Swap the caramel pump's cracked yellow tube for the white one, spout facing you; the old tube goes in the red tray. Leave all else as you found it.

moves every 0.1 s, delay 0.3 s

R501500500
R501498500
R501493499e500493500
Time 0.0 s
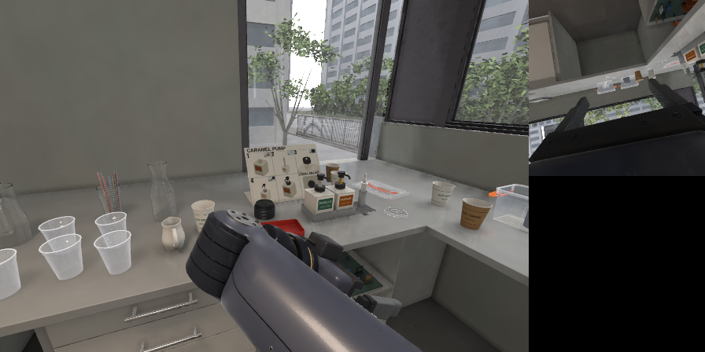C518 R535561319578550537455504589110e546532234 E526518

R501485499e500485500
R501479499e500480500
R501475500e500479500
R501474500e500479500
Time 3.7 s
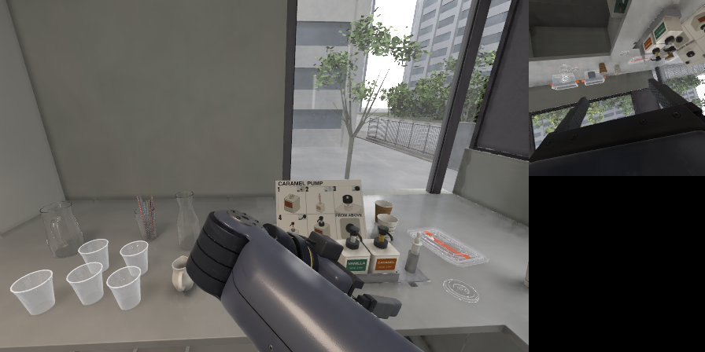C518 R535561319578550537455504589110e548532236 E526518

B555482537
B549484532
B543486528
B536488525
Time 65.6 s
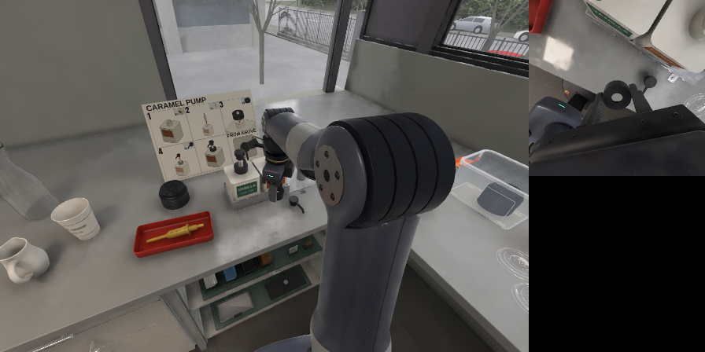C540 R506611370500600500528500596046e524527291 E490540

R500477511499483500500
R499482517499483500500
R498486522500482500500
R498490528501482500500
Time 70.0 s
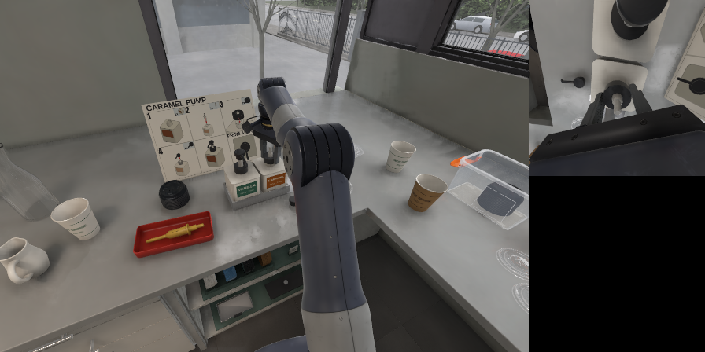C540 R502609407499600500438500579046e519546324 E490540

R501500499500556500500
R501500499500555500500
R501500499500555500500
R501500499500554500500
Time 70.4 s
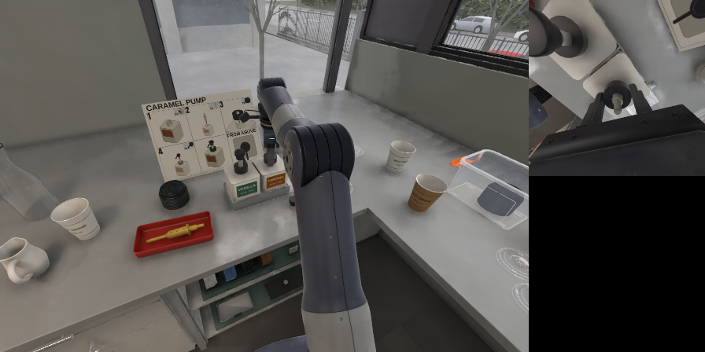C540 R502610407500600500506500600046e519546324 E490540

R501500498500555500500
R501500498500555500500
R500500499501554500500
R500500499501555500500
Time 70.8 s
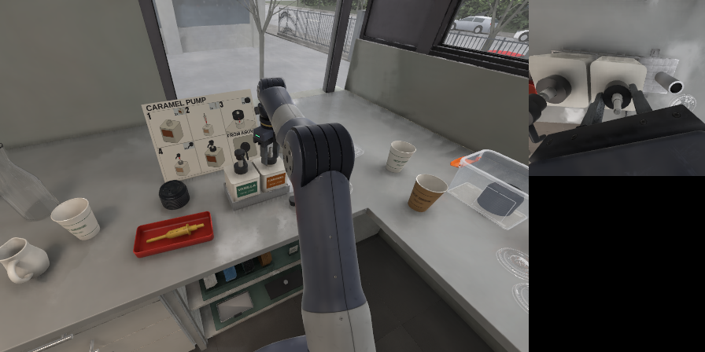C540 R502610407500600500584500555046e519546324 E490540

R500501499500554500500
R501501499500554500500
R500501499501556500500
R500500499501556500500
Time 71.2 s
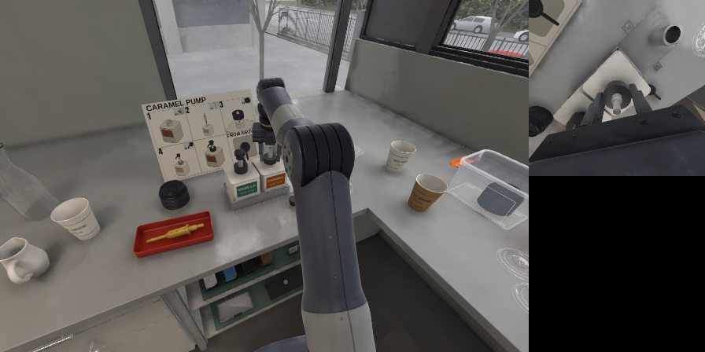C540 R502610407500600500597500476046e519546324 E490540

R500500499500555500500
R500501499500555501500
R500501499501554501500
R500500499501555500500
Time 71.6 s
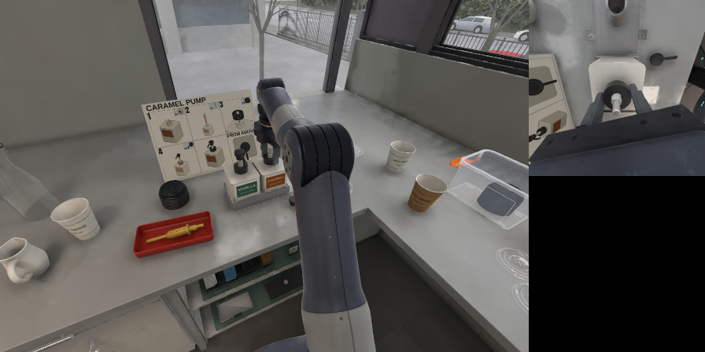C540 R502610407501600500547500412046e519546324 E490540

R500500500500555500500
R500500500501554500500
R500500499501554500500
R501501499501551500510
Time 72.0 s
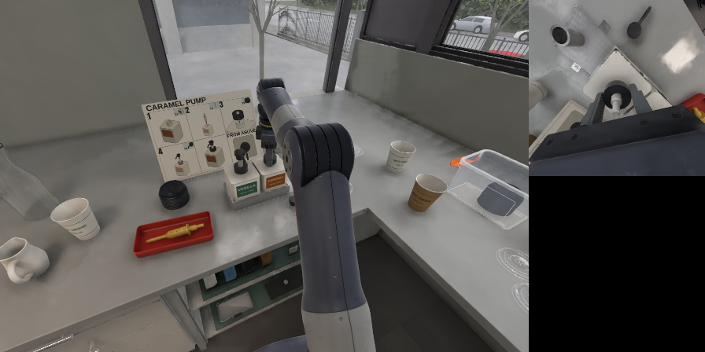C540 R502610407500600499467500406046e519546324 E490540

R501500499501532500500
hold
hold
R500499499500496500500
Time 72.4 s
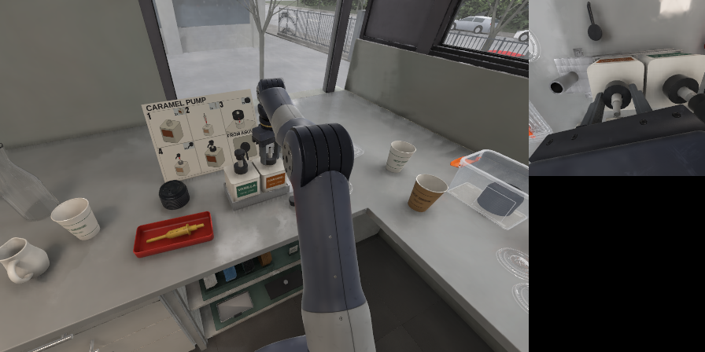C540 R502611407500600499411500454054e519546324 E490540

R500500499500478500500
R501500499500459500500
R501499499500450500500
R501499499500449500500
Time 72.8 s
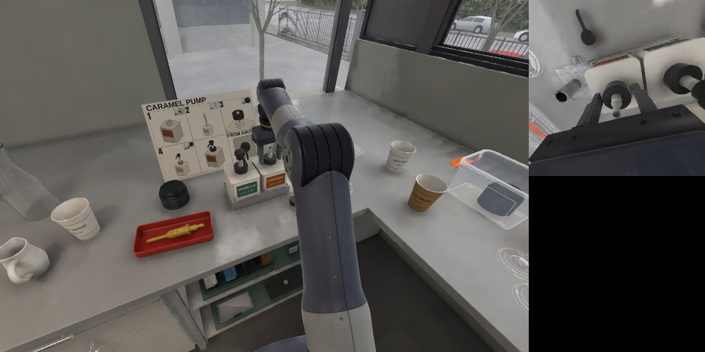C540 R502610407500600500412500452056e519546324 E490540

R501499499500447500500
R501499499500447500500
R501499499500448500500
R501499499500448500500
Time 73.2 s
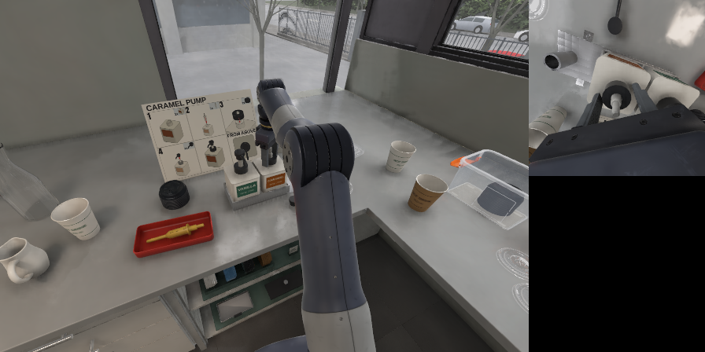C540 R502611407500600500468500405056e519546324 E490540

R500499499500448499500
R500499499500448499500
R500499499499448500500
R501499499499448500500
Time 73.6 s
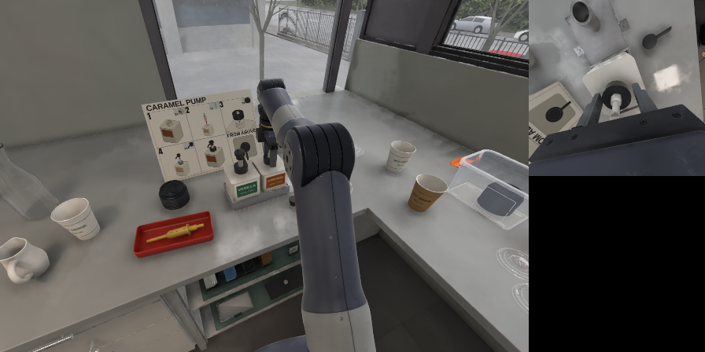C540 R502610407500600500535500406056e519546324 E490540

R501500499500448500500
R501499499500448500500
R501499499500448500500
R501499499500448500500
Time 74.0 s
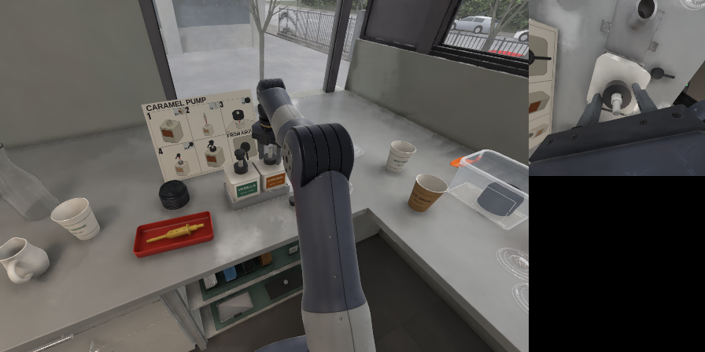C540 R502610407500600500595500469056e519546324 E490540

R501499499500449500500
R500499499500448500500
R500500499500447500500
R501499499500452500500
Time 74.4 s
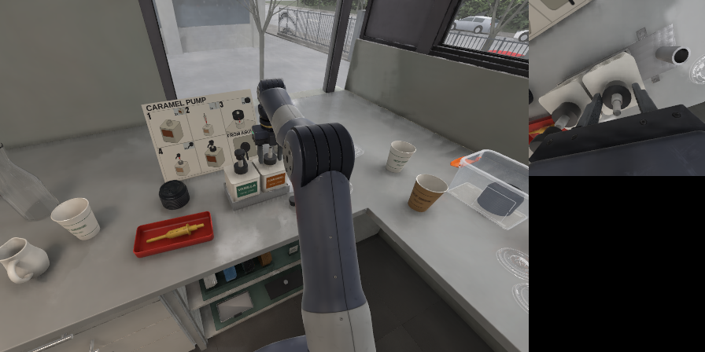C540 R502610407500600500590500544056e519546324 E490540

R501499499500470500500
hold
hold
R501499499500500500460
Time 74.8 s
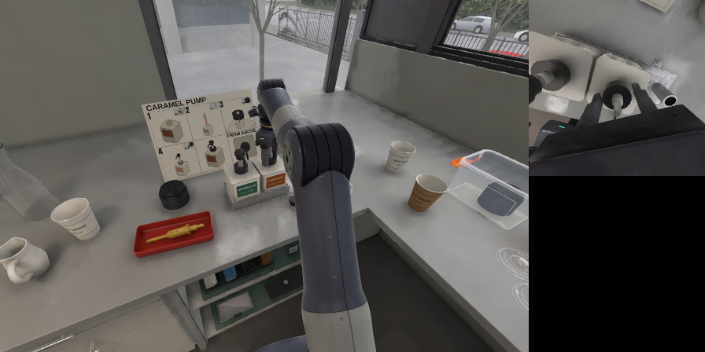C540 R502610407500600500543500590056e519546324 E490540

R501499499500500500460
R501499499500500500460
R500499499501500500490
R500499499501500500490
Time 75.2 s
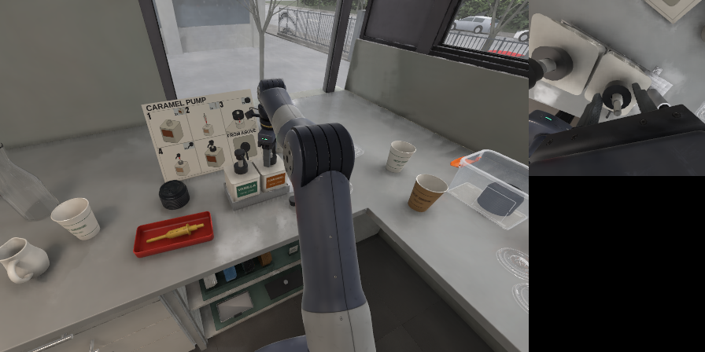C540 R502610407500600500534500594049e519546324 E490540

R501500499500500500490
R501500499
hold
hold
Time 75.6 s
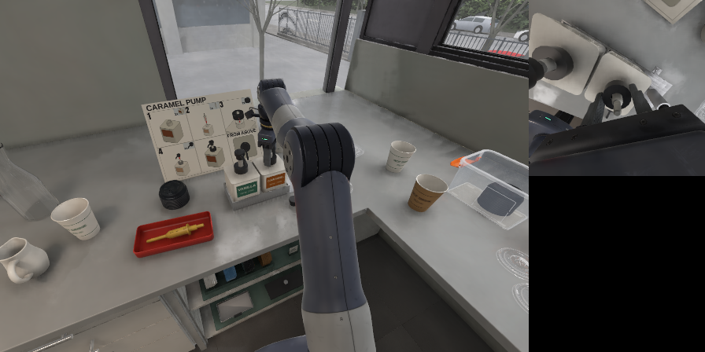C540 R502610407500600500534500594046e519546324 E490540

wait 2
R501500499500522500500
R501500499500544500500
R500500499501552500500
R500500499501551500500
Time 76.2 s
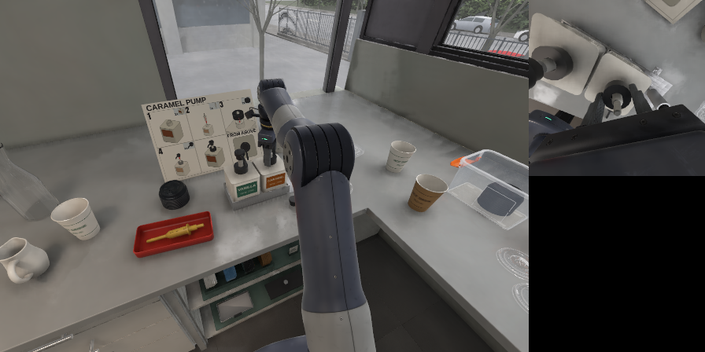C540 R502610407500600500537500593046e519546324 E490540

R501500499500552500500
R501500499500552500500
R501500499501552500500
R501500499501552500500
